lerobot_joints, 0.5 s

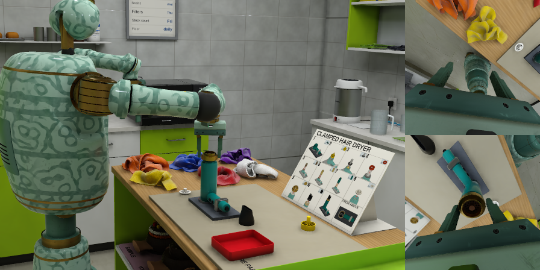R joints 86 21 -87 80 -132 109 146, 516 -96 201, 0 -1 -100, -85 53 0, 61. L joints 116 62 -109 123 132 -103 107, 376 271 286, 0 0 -100, 26 -96 0, 86. Torso joints 424. Base. Camera -486 -1582 647, 54 82 -21, 84 -54 3
{"right_j1.pos": 86.4, "right_j2.pos": 20.8, "right_j3.pos": -87.1, "right_j4.pos": 79.6, "right_j5.pos": -131.9, "right_j6.pos": 109.0, "right_j7.pos": 145.8, "right_grip.pos": 55, "left_j1.pos": 116.2, "left_j2.pos": 61.7, "left_j3.pos": -108.7, "left_j4.pos": 123.1, "left_j5.pos": 132.2, "left_j6.pos": -103.3, "left_j7.pos": 107.0, "left_grip.pos": 78, "t1.pos": 423.7, "forward.pos": 0.0, "left.pos": 0.0, "turn_left.pos": 0.0}

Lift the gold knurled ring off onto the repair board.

{"right_j1.pos": 87.9, "right_j2.pos": 20.8, "right_j3.pos": -89.3, "right_j4.pos": 79.3, "right_j5.pos": -128.9, "right_j6.pos": 107.0, "right_j7.pos": 130.3, "right_grip.pos": 39, "left_j1.pos": 116.3, "left_j2.pos": 61.7, "left_j3.pos": -108.7, "left_j4.pos": 123.2, "left_j5.pos": 132.2, "left_j6.pos": -103.4, "left_j7.pos": 107.0, "left_grip.pos": 78, "t1.pos": 423.6, "forward.pos": -0.1, "left.pos": -0.1, "turn_left.pos": 0.0}
